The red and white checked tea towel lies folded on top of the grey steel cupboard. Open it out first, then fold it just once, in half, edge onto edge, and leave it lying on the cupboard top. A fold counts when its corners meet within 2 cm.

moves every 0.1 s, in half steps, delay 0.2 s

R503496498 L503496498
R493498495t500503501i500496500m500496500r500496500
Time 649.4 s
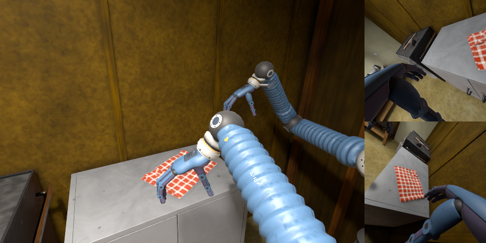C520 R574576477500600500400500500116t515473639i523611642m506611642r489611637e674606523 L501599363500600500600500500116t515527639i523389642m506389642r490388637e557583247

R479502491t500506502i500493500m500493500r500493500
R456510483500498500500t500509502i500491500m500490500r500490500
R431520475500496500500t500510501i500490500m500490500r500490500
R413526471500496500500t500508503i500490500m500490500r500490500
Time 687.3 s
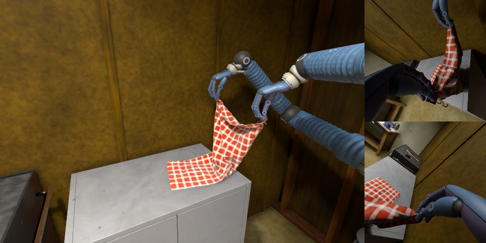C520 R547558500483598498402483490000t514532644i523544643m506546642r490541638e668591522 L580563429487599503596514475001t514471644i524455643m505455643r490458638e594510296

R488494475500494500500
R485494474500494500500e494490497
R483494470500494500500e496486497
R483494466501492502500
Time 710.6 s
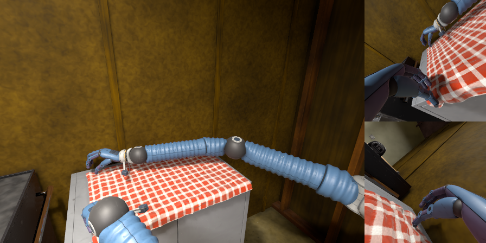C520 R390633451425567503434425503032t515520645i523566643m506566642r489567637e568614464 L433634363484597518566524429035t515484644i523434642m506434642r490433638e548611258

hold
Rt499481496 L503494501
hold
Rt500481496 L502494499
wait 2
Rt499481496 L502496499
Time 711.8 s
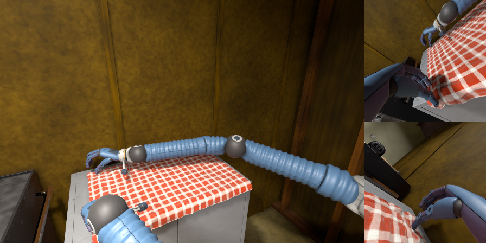C520 R390631451426568503432426503042t515509644i523566643m506566642r489567637e568608462 L432631363484597518566524429035t515484644i523434642m506434642r490433638e548609260

R534458504500500487500t500507500e508458493 L525464509498494496500
R568466513500498479500t500510501e536468537 L554474528495486496500e506468506
R598486522499496473500t500509500 L574484544494480494500
R612482522500496475500t500504500 L586484549492478493500e513452507
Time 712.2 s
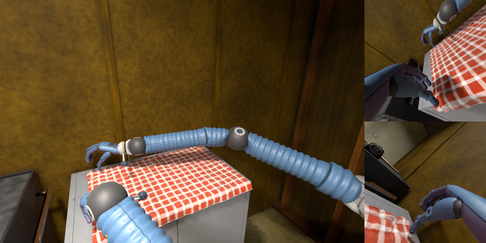C520 R393624452431573503427431503043t515508644i523566643m506566642r489567637e570598460 L434624364485597517567523430035t515484644i523434642m506434642r490433638e549605261

R611486517499496478500 L588488546493478490500e513452516
R604494516500494479500 L584496546493480490500
R587498514499496482500 L568498538493482492500
R563498511500498487500 L552498529497488495500
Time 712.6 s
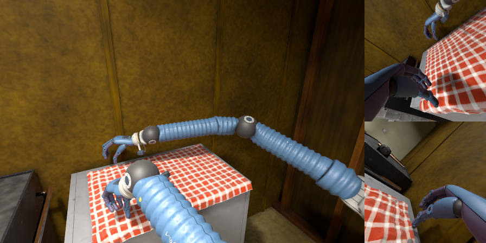C520 R417622458446584501416446501034t515517644i522566643m506566642r489567637e589588479 L453622375488599509580515441035t515484644i523434642m506434642r490433638e553591259

R539498504500498491500 L533498514498492496500
R520496499 L515498503
hold
L502496499
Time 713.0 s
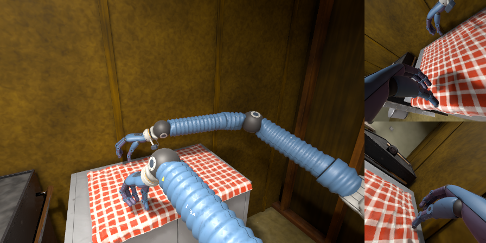C520 R428622460452588500412452500034t515517644i522566643m506566642r489567637e596587484 L462622380491599506585511448035t515484644i523434642m506434642r490433638e554588261

hold
R502496499
L504496498
R504490498 L504492498
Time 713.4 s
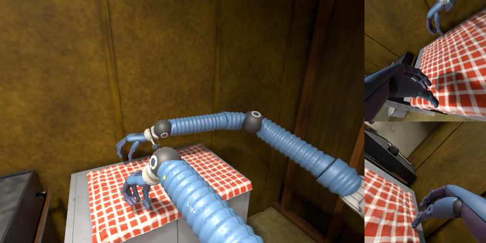C520 R429623460453588500412453500034t515517644i522566643m506566642r489567637e596587485 L462622381491599506585510448035t515484644i523434642m506434642r490433638e554587261

R505474497e493482488 L504476500e486534512
R507454496e495454482 L506456499501500502500e481546515
R506436494499500503500e495436478 L507442496e486536521
R507434496e492438477 L507436496e491524530
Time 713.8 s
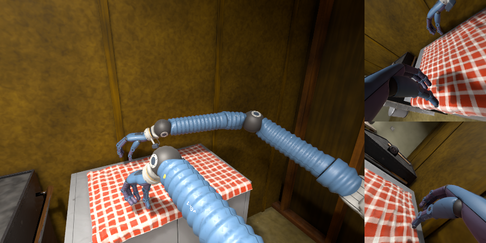C520 R429620460453588500412453500034t515517644i522566643m506566642r489567637e597582484 L463619381491599506585511448035t515484644i523434642m506434642r490433638e553591261

R504444500e490448478 L504444498e494522535
R500450500e487456480 L497452499e499512535
R499452498e488458482 L499454498e502502533
R503456496e489460483 L502454499e503496530
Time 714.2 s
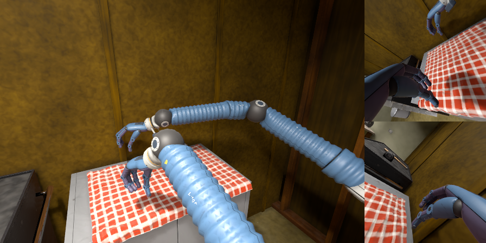C520 R430606460452588499412452500034t515517644i522566643m506566642r489567637e598567480 L464606381491599506585511448035t515484644i523434642m506434642r490433638e552593265

R503456496e489464483 L503456496e504496532
R503460496e487468484 L501462497e504498532
R500462496e485472485 L499464498e506502536
R501468497502500499500e485474485 L499468498e507504537
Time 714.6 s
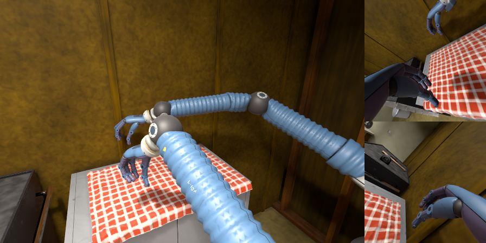C520 R430598460452588499412452500034t515517644i522566643m506566642r489567637e598559478 L463598381491599506585511448035t515484644i523434642m506434642r490433638e553591268

R501478497e483476486 L501478497e506508536
R501492497e484494488 L501492497e504524536
R503502496 L501500497499500498500e502526531
L499506498499500498500
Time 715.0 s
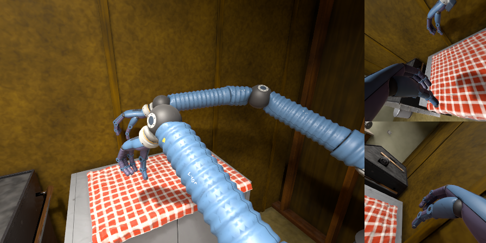C520 R429592460453588500412453499034t515517644i522566643m506566642r489567637e597551476 L463592380491599506585511448035t515484644i523434642m506434642r490433638e554591273

R501492497500500500500
hold
R507488496 L507490496
R510492497t500498500i501501500m500501500r500501500 L511494499t500501500i500499500m500499500r500499500
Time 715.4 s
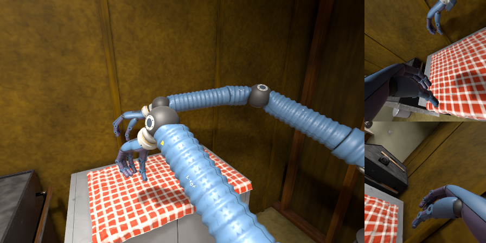C520 R428594460453588500412453499034t515517644i522566643m506566642r489567637e597551476 L462593381492599506585510448035t515484644i523434642m506434642r490433638e554595276

R518494504501500497500 L519496505500498500500
R533496514501498493500 L536498514500496500500
R557496528500496491500 L560498526499492498500
R576498537500494488500 L581500537499488498500
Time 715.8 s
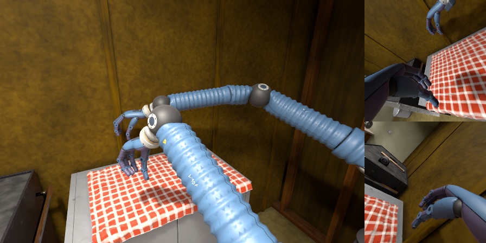C520 R431593461454589500411454499036t515516644i523567643m506567642r489568638e599550479 L465593382491599506585510449036t515484644i523433642m506433642r490432638e554595275

R588502542501494486500 L595504543496486497500
R589504544502494483500 L598508543498486497500e500506521
R589510544502494483500 L596512544498486497500
R588510542500494484500 L595514543498484497500
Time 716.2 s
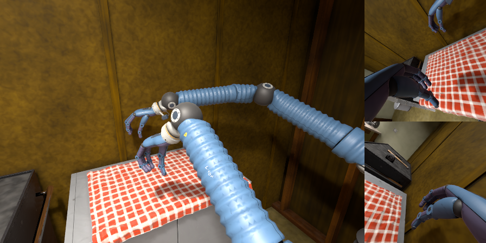C520 R444594468461592499408461496037t515515644i523567643m506567642r489568638e609551488 L479594389492600504589509455036t515484644i523433642m506433642r490432638e554597276

R591514543500496484500 L597516546498484497500e502486529
R592514545500496484500 L597516546498482497500e504460519
R592514545501494486500 L596514545500482496500e505434518
R591516543501494486500 L596518545500482496500e509420520
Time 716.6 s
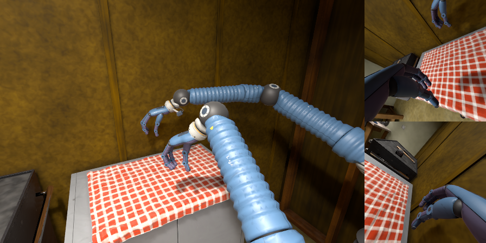C520 R463598478472596498404472492037t515515644i523567643m506567642r489568638e623555499 L499598398494600502594507465036t515484644i523433642m506433642r490432638e554597279

R591516543501494486500 L594518545500480496500e514410529
R591520543501494486500 L593520546500480496500e520402539
R590524546501494486500 L591524547500480496500e528398549
R589526544502494487500 L592526545501478497500e530412561
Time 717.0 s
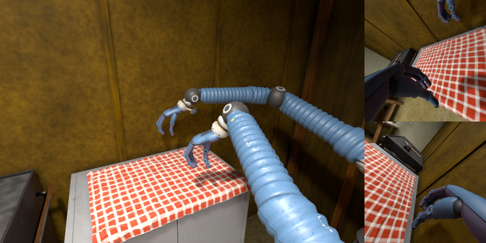C520 R485603489483598498402483488037t515515644i523567643m506567642r489568638e641563510 L522603410496600501598504481036t515484644i523433642m506433642r490432638e557575283

R589532544502496487500 L590532546500476496500e527448568
R586530543502496487500 L588530547500476496500e530454577
R588538542502494487500 L587540545500476496500e526480582
R585538541503494489500 L586538543501476497500e521502582
